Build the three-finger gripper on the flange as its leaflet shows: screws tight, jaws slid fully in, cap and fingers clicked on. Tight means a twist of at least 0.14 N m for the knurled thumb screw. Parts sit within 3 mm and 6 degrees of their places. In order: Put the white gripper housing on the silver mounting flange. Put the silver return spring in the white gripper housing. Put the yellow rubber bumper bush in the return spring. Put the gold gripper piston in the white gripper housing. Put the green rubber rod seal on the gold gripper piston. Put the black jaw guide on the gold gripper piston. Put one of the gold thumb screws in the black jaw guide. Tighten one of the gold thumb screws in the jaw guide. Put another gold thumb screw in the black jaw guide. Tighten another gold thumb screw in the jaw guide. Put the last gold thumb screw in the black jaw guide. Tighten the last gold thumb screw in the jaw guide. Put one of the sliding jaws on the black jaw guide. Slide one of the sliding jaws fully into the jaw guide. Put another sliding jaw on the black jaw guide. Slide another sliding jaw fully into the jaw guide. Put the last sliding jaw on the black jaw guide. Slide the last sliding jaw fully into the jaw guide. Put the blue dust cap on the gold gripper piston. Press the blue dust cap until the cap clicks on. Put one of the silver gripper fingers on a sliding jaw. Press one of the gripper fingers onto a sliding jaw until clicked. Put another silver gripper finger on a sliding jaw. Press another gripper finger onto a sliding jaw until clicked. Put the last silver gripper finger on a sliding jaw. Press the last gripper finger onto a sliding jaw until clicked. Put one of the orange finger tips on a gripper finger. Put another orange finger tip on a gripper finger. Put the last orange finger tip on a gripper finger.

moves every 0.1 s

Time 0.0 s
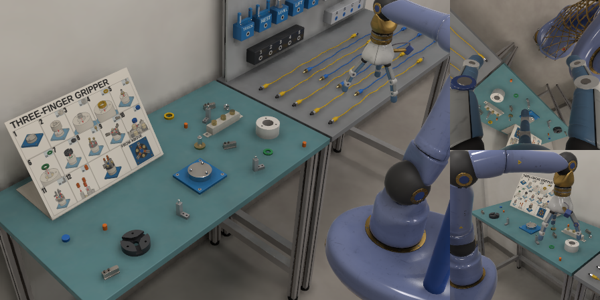C537 R612725624499600501461501408142t500418647i571541647m429541647e648662550

hold
R500502500
R500508500e500508500
R500515500e500517500
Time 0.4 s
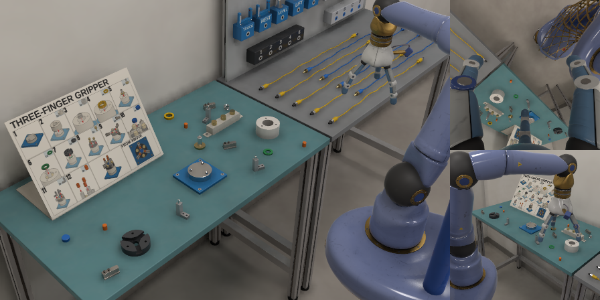C537 R612728624500600501461501408142t500418647i571541647m429541647e648663550

R500521500e500522500
R500526500e501522500
R500526500e501521500
R500522500e500520500
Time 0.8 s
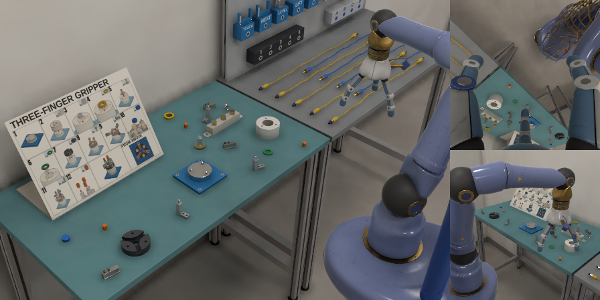C537 R612739624500600501461501408142t500418647i571541647m429541647e648673550

R500519500e500520500
R500520500e500521500
R500520500e500521500
R500520500e500521500
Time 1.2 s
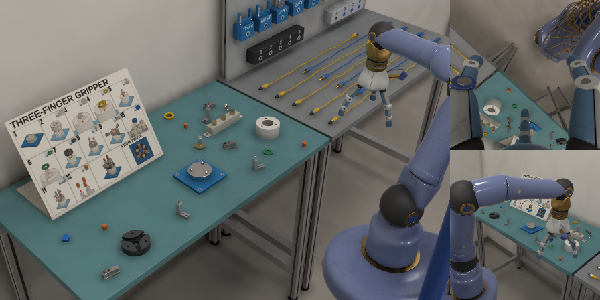C537 R612747624500600501461501408142t500418647i571541647m429541647e648682550

R500519500e500521500
R500516500e499520500
R500510500e498516499
Re499507500
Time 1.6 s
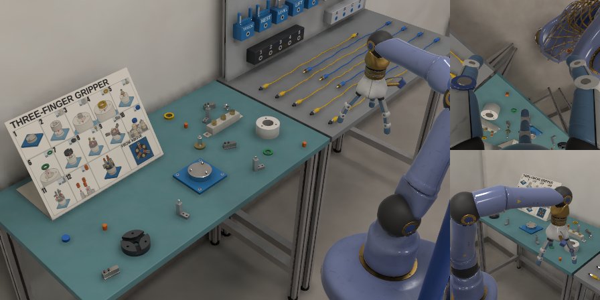C537 R612753624499600501461501408142t500418647i571541647m429541647e648690550

hold
hold
hold
hold
B501501499
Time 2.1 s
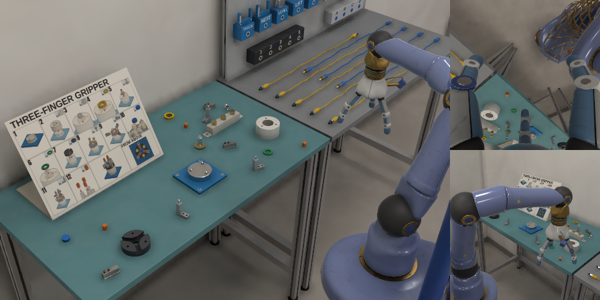C537 R612753624499600501461501408142t500418647i571541647m429541647e648690550

B506502497
R499500500 B512505493
B519508488
B526510484
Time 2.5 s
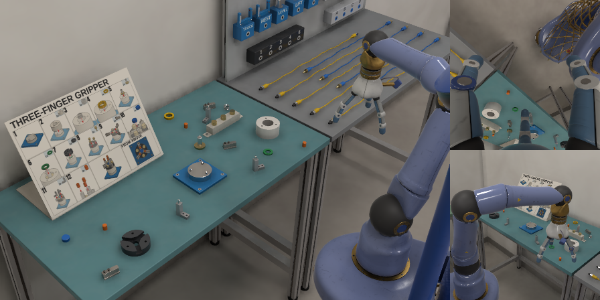C537 R608753624499600501459501409142t500418647i571541647m429541647e643690550

B532512481
B537514478
B542516475
B546518472
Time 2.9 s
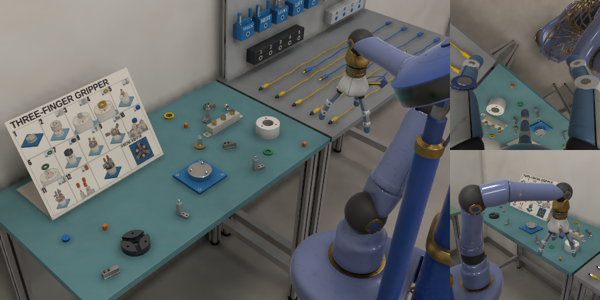C537 R597753627500600501452501412142t500418647i571541647m429541647e627690550

B549519471
B551519470
B553520468
B553520468
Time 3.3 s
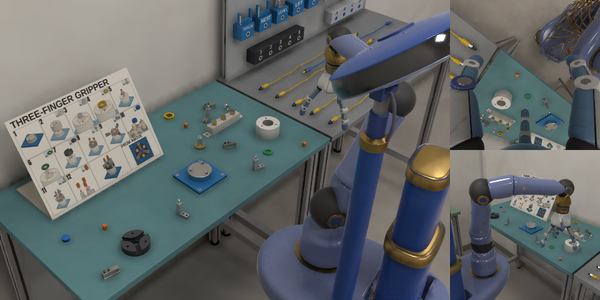C537 R582753631500600501444501417142t500418647i571541647m429541647e606690551

B552520469
B551519470
B549518471
B544517474
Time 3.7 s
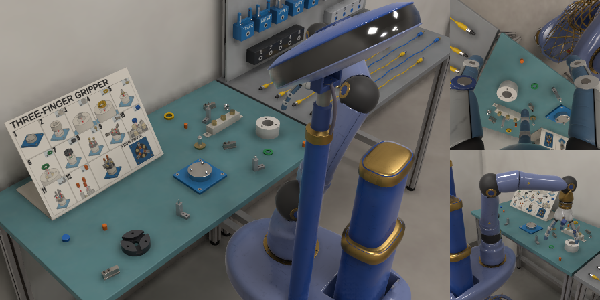C537 R569753637500600501437501422142t500418647i571541647m429541647e585690555

B540516476
B535514479
B529511483
B523509487
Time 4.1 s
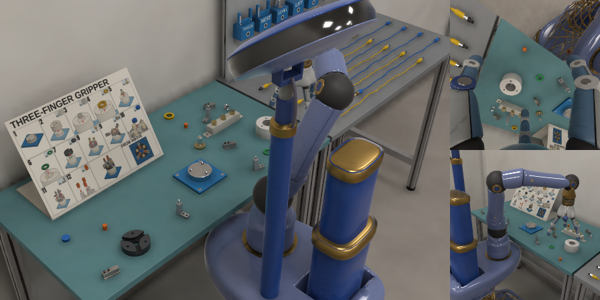C537 R561753641500600501433501426142t500418647i571541647m429541647e571690559

B517507490
B510504494
hold
hold
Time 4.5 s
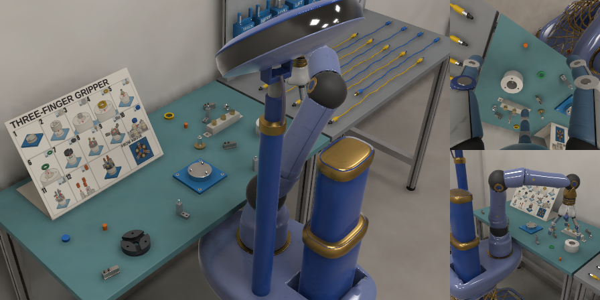C537 R558753642500600501432501427142t500418647i571541647m429541647e566690560

hold
hold
R500498500
R500496500t500503500i498499500m502499500
R498497502t500508500i493496500m507496500
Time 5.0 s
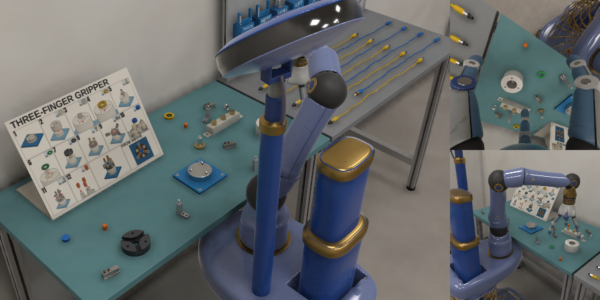C537 R558752642500600501432501427142t500419647i570541647m430541647e566690560

R496499504t500512500i490494500m510494500
R494502506500501500500t500511500i491495500m509495500
R491506508500502500500t500508500i491495500m509495500
R488511510500502500500t500506500i491495500m509495500
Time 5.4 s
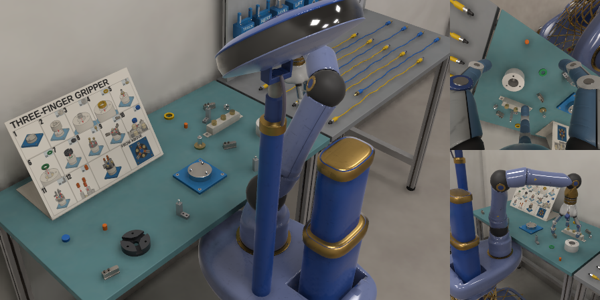C537 R556753644500600501431500428120t500432647i559534647m441534647e566690563

R487514512500502500500t500505500i491495500m509495500
R485517514t500505500i497498500m503498500
R484519515501502500500t500506500i497498500m503498500
R484520516501503500500t500499500i496498500m504498500
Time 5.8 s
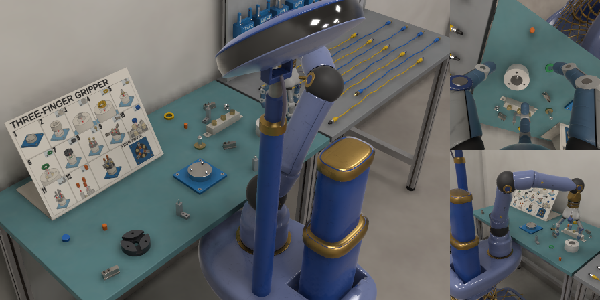C537 R550760649500600500429500429105t500438647i552530647m448530647e566692570

R485521515t500508501i483490499m517490499
R485521514500502500500t500501500i499499500m501499500
R486519512t500505500i497498500m503498500
R489517510501502500500t500500499i507504500m493504500
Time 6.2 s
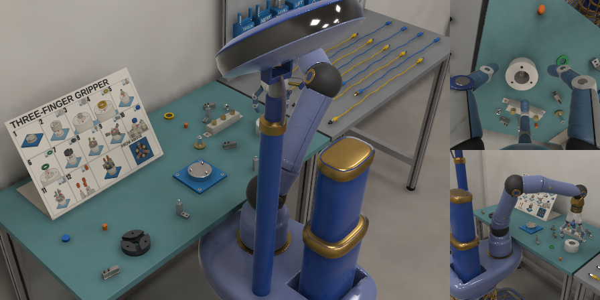C537 R543770656500600500427500432092t500443647i545526647m455526647e567695579

R492515508
R494511505
R496508503
R499506501
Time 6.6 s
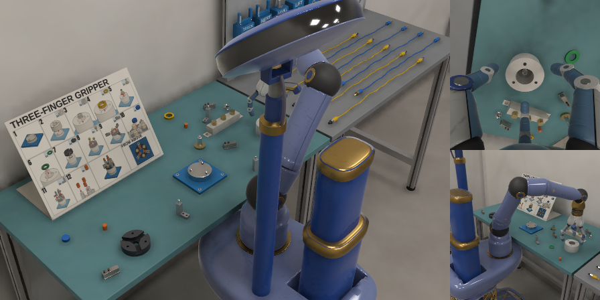C537 R540775658500600500426500433097t500443647i549528647m451528647e567697583

R500504500e498499500
hold
hold
hold
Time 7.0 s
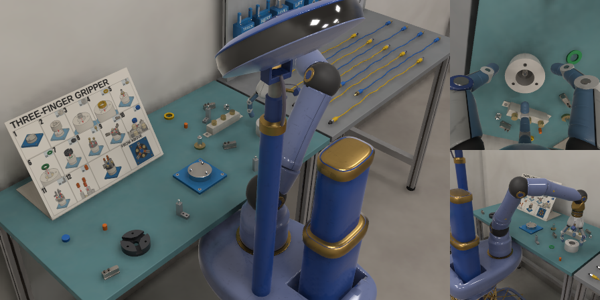C537 R540776658500600501426500433097t500443647i549528647m451528647e567696583

R500507500
R500514501500501501500
R500515501
R500513500
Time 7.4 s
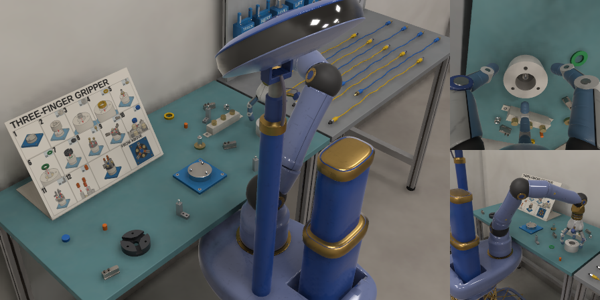C537 R540781659499600500425500434097t500443647i549528647m451528647e568698584

R500511499
R500508500
R500504500
hold
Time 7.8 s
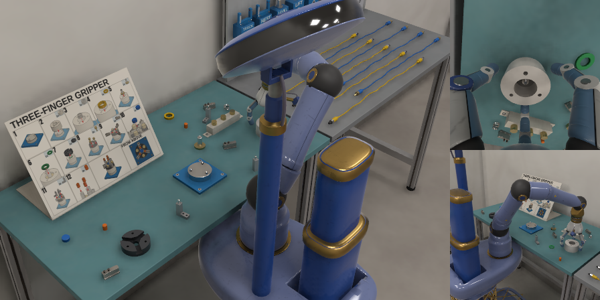C537 R540785658499600501425500434097t500443647i549528647m451528647e569699585

hold
Rt500504500i498499500m502499500
Rt500506500i496498500m504498500
hold
Ri496498500m504498500
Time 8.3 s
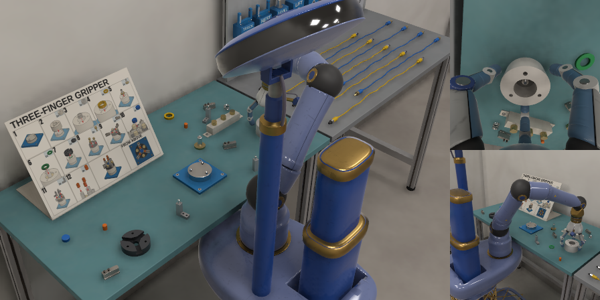C537 R540785658499600501425500434090t500448647i546527647m454527647e569699585

Rt500503500i496498500m504498500
Rt500504500i496498500m504498500
Rt500504500i496498500m504498500
Rt500505500i496497500m504497500
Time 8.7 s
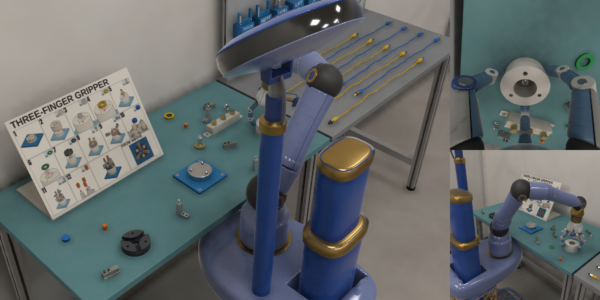C537 R540785658499600501425500434081t500452647i542524647m458524647e569699585

Rt500505500i496497500m504497500
Rt500505500i496497500m500500499
Rt500505499i493496499m507496499
Rt500517496i479488494m522487494
Rt500527492i466481487m535480487
Rt500530491i463479485m537479485
Rt500529491
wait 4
R499499500
hold
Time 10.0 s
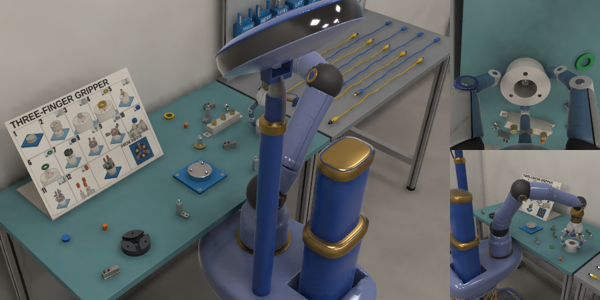C537 R540785658499600501425500434073t500457646i538522646m461523646e569699585

hold
hold
R500495500
R498490499
R491485491500502500500
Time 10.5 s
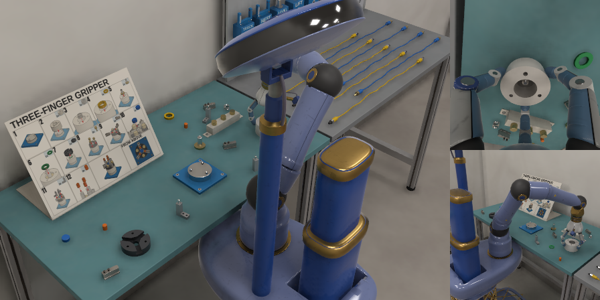C537 R539783658499600501425500434073t500457646i538522646m461523646e569698585

R482482480500504500500e482483480
R470479468500507500500
R461480459500509500500
R457483454500509500500
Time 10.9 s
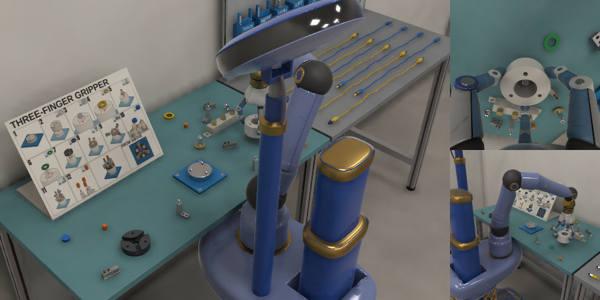C537 R528775646499600502419500441073t500457646i538522646m461523646e558689572

R457487453499510501500e472485462
R457491453498510501500e496495473
R457491453499510501500e511501482
R456491452499510501500e512502488
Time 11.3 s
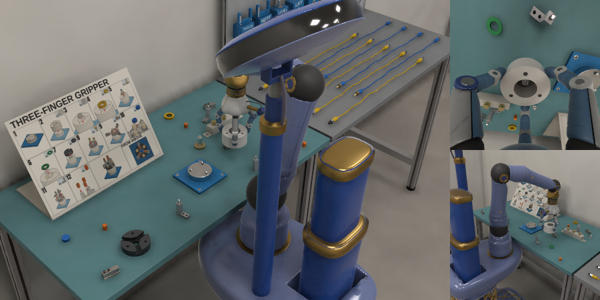C537 R509771625499600502411500454073t500457646i538522646m461523646e553686559

R456492452499510501500e507501492
R457495453499510501500e501500495
R459498455499509501500e496499498
R467502464499507501500
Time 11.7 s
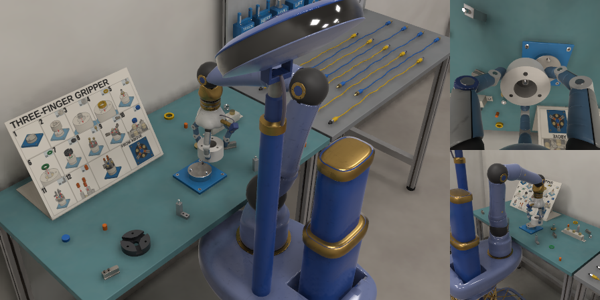C537 R491769605500600502405500467073t500457646i538522646m461523646e554685556

R478506476499505501500
R489506488
R496504496499501501500
hold
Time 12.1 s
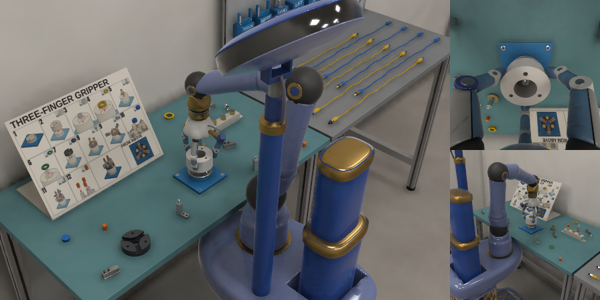C537 R485772598499600502404500472073t500457646i538522646m461523646e551685556

hold
hold
R500502500500500501500
R500505500499499501500
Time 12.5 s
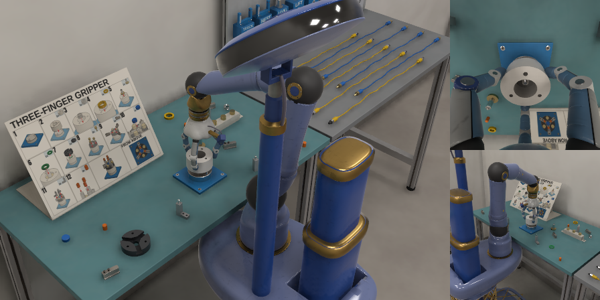C537 R485773598498600501404499472073t500457646i538522646m461523646e551685556

R500506500
R500506500
R500506500
R500504500
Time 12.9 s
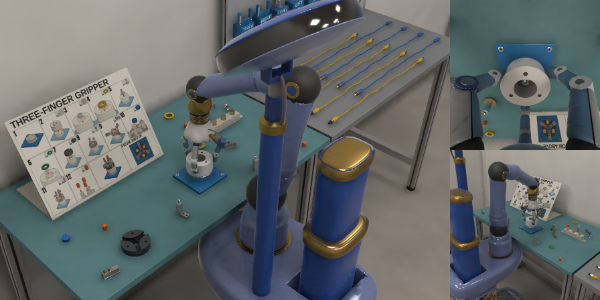C537 R485776598498600500404498471073t500457646i538522646m461523646e549684557

R500501500
hold
R500499500
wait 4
R500500500
hold
hold
R500501500t500522495i472484491m528484491
Rt500507499i490494499m510494499
Rt500499500i501500500m499500500
Rt500499500i501501500m499501500
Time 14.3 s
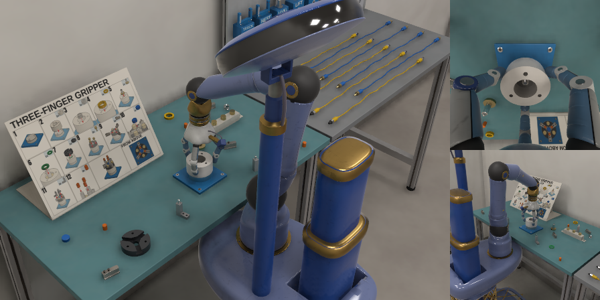C537 R485777598498600501404498471076t500455646i540523647m459523646e549684557

Rt500499500i501501500m499501500
Rt500498500i501501500m499501500
R500500500t500494500i504502500m496502500
Rt500489500i508505500m492505500
Rt500492500i507504500m494503500
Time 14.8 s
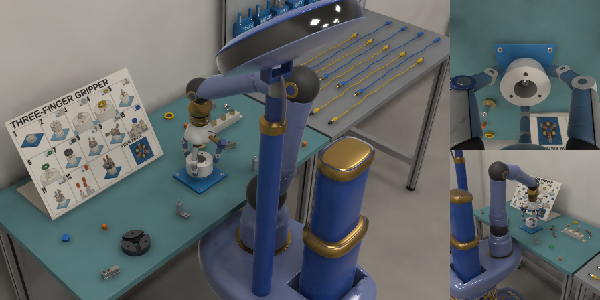C537 R485777598498600500404498471087t500449646i544526647m456526647e549684557

Ri504502500
hold
hold
R500484500
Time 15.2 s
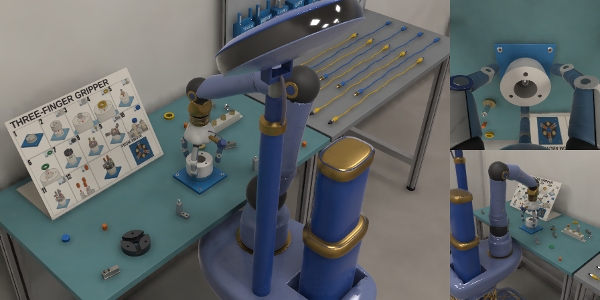C537 R485777598498600500404498471095t500445646i548528647m452528646e549684557

R501470501t500504500i498498500m503498500
R502474508500502500500t500510500i493496500m508496500
R503485517500504500500t500513500i490494500m511494500
R506492528500507500500t500512500i490494500m511494500
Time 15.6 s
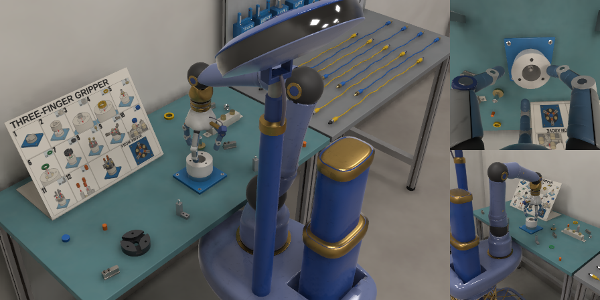C537 R486767604498600501403498475076t500455646i541524647m460523647e551685556

R508495537500509500500t500511500i490494500m510494500
R509498544500510499500t500511500i490494500m510494500
R510500546501511499500t500511500i489494500m510494500
R510502547501512500500t500512500i489494500m510494500
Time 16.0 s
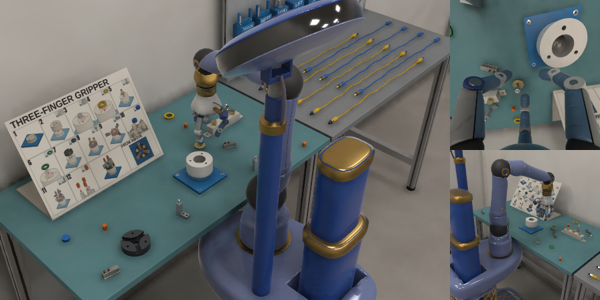C537 R490766622498600500400498491049t500469646i529517647m472516647e539683558

R510503547501512500500t500510500i489494500m510494500
R510504548501511500500t500507498i491495497m509495497
R510504548501511500500t500501500i498499500m501499500
R510505548501511500500t500502500i497498499m503498499
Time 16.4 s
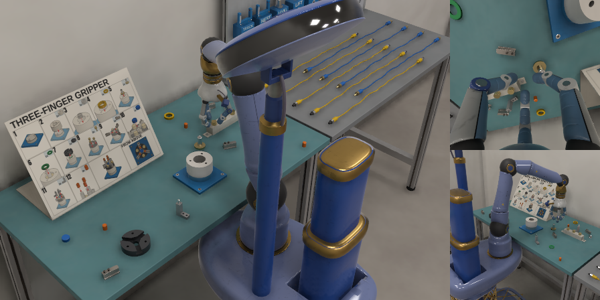C537 R494768643499600500400499508032t500476646i520512646m480512646e516685565

R510506547501511500500t500511496i486492494m514492494e457518532
R510507547501511500500t500500501i500500501m500500501
R510507547501512500500t500505499i494496498m506497498
R510508547501512500500t500494503i507504504m493504504
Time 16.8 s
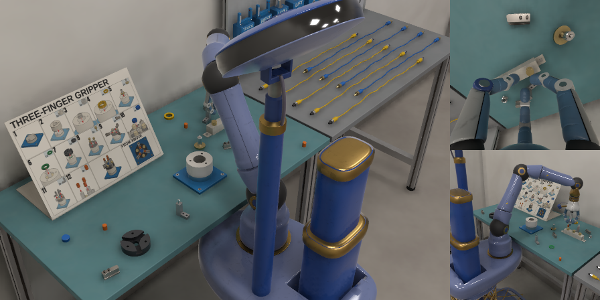C537 R498770663499600500403499525019t500481645i515508645m485509644e501694581

R510509547501511500500
R510510547501511500500i505503502m495503502
R510511546501511500500
R509512543501510501500
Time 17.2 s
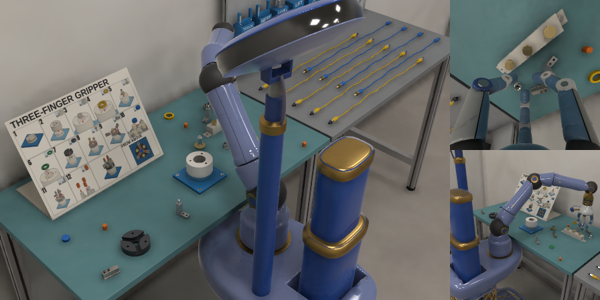C537 R503775683500600500409500540030t500477647i520511647m480511646e498707600

R508513538502509501500
R506513527502507501500e503523524
R503512516501504500500e501516515
R501509508501502500500e501507507
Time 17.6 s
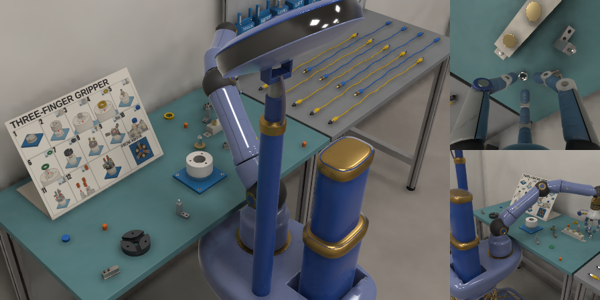C537 R505780694500600501412500548030t500477647i520511647m480512646e499717612

R500505503e500502502
R500502500
hold
hold
hold
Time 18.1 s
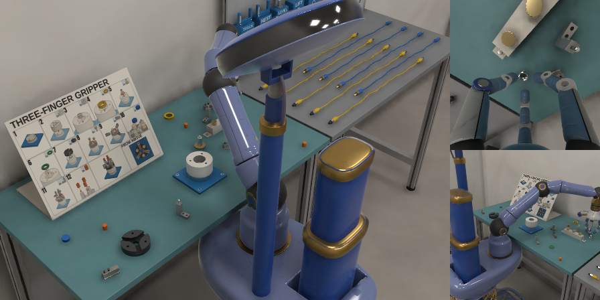C537 R505781694500600502412499548030t500477647i520511647m480512646e499717612

R502505501
R503509501
R502511501
R501510500500500499500
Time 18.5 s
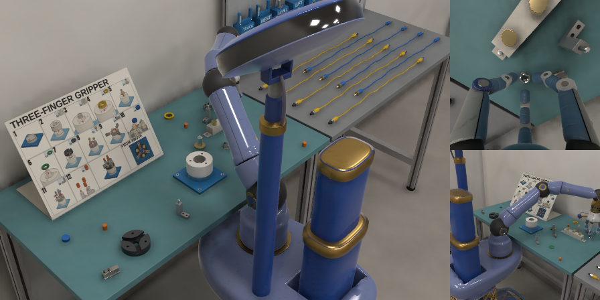C537 R506784694500600502413499548030t500477647i520511647m480512646e499718612

R500509500
R500507500
R500504500
hold
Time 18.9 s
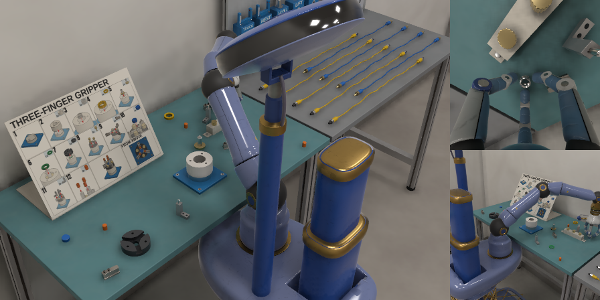C537 R506787694500600502413500548030t500477647i520511647m480512646e499719613

hold
Rt500506500i495497500m504498500
hold
Rt500506500m504498500
